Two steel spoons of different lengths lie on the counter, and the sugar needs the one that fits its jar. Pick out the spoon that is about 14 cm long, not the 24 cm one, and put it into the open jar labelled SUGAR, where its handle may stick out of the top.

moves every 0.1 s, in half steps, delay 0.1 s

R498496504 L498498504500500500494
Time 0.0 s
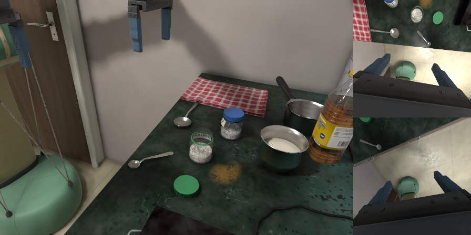C533 R420548345500600500451500413110e301510307 L484548400500600500451500413110e466514524

L500504500500496500500
R500496503 L503518494500490500487
L505538487499482501500
L506556480500474503486
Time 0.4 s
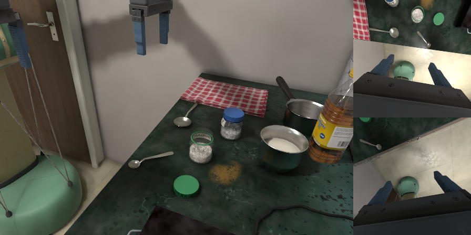C533 R420548345500600500451500413110e301510307 L484551398500600500456500410091e466514523

L506568478500470503500
L506572475500466503486
L508576476500464503500
L508578476499464501485
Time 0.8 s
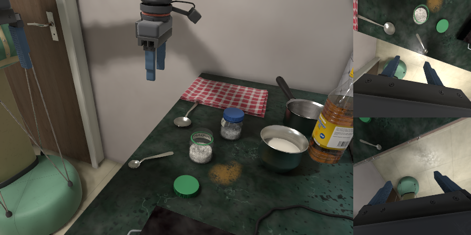C533 R420548345500600500451500413110e301510307 L486567393497600500478500402063e465522518

L505580476497464503500
L506580478498464504488
L508578482500464503500
L505580482500464503500
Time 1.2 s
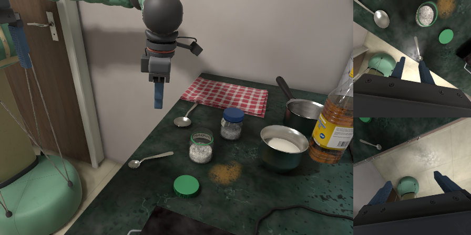C533 R420548345500600500451500413110e301510307 L488585387495600499505499400036e464531513

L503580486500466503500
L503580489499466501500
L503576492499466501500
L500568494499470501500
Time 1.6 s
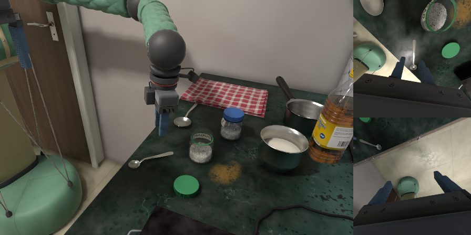C533 R420548345500600500451500413110e301510307 L489603383493600497531500405036e462541509

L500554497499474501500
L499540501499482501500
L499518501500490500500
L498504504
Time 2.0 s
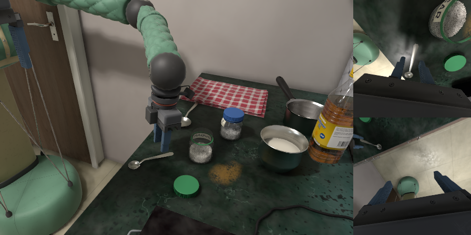C533 R420548345500600500451500413110e301510307 L489615382492600496547500412036e461548508

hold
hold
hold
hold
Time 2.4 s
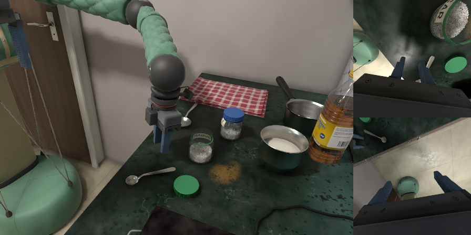C533 R420548345500600500451500413110e301510307 L489615382493600496548500412036e461548508

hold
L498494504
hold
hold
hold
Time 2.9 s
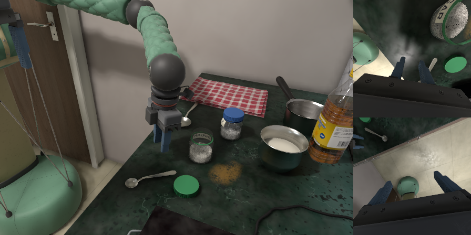C533 R420548345500600500451500413110e301510307 L489614383493600496547500412036e461548508

L500496486498502504494
L504496466494506508500
L506498442493508513500
L507500429493510515500
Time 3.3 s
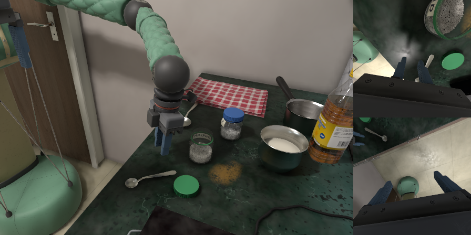C533 R420548345500600500451500413110e301510307 L490614377488599494545500411030e460549504

L505510429493510515500
L500522445493508513500
L496526470494506508500
L497524494
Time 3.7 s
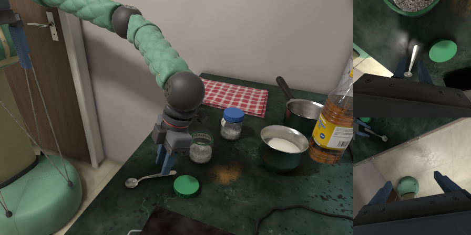C533 R420548345500600500451500413110e301510307 L491618363477597491539501408030e452552486

L498520507
L497512508
L497504506
hold
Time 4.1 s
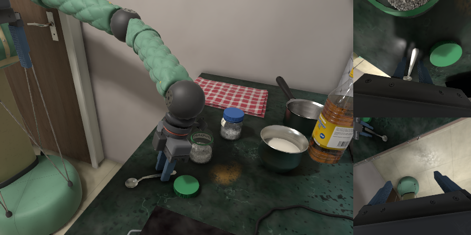C533 R420548345500600500451500413110e301509307 L490622364476597490538500408030e451554485

hold
hold
L498496504
R500496506
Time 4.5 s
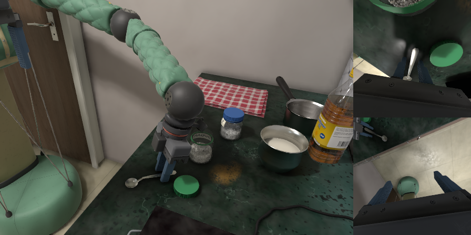C533 R420548345500600500451500413110e301510307 L490623363476597490538500408030e450554485

hold
L498496504
hold
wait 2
L498496504499500501470
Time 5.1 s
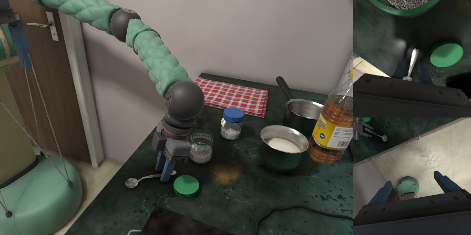C533 R420548345500600500451500413110e301510307 L490623364476597490538500408030e451554485

hold
L498496504500500500500
hold
hold
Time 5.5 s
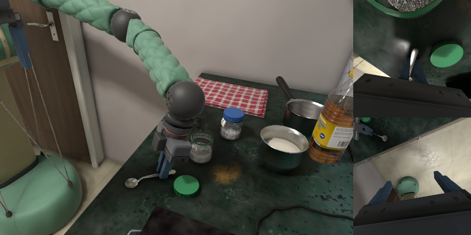C533 R420548345500600500451500413110e301510307 L490623364476596490538500408011e451555485

hold
L499486501500500497500
L500472503503500492500
L504450502506500486500
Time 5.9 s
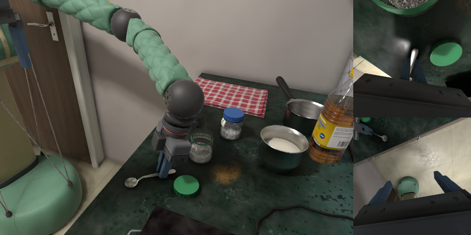C533 R420548345500600500451500413110e301510307 L490621363477597490538500408010e451554485

L508430503509500478500
L514414506512500472500
L521410510512500469500
L528414518512500469500
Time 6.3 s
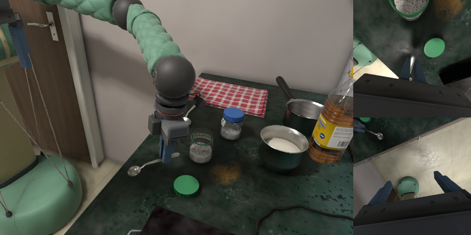C533 R420548345500600500451500413110e301510307 L493607364495600498538500408010e453544486

L535420525514500468500
L539430526514500468500
L540438528515500469500
L542444532514500468500
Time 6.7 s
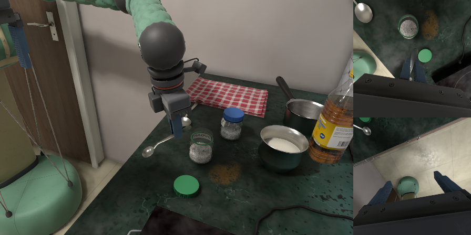C533 R420548345500600500451500413110e301510307 L501591368519598507538500408010e455530487

L540450534514500468500
L542456535514500468500
L537462533514500468500
L537470533514500468500
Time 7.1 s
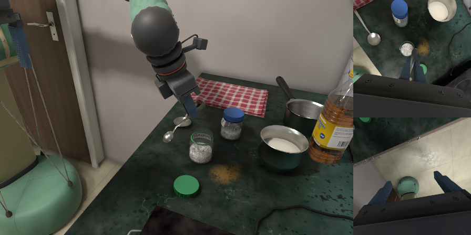C533 R420548345500600500451500413110e301510307 L510581375541590517538500408010e456520489

L536474532512500469500
L536480532514500468500
L536484532514500468500
L530492529512500469500
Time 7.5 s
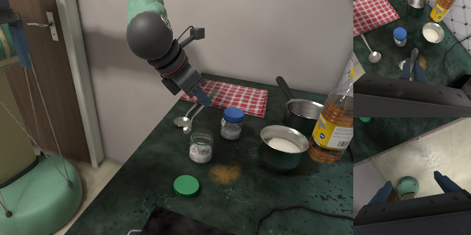C533 R420548345500600500451500413110e301510307 L518577381561575525538500408010e456514491

L529494528511500471500
L521496522509500478500
L514500514506500486500
L507500510503500492500
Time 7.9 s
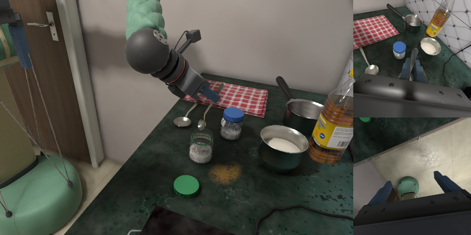C533 R420548345500600500451500413110e301510307 L524576386574560530538500408010e456511491

L503498506502500496500
hold
hold
L497498503
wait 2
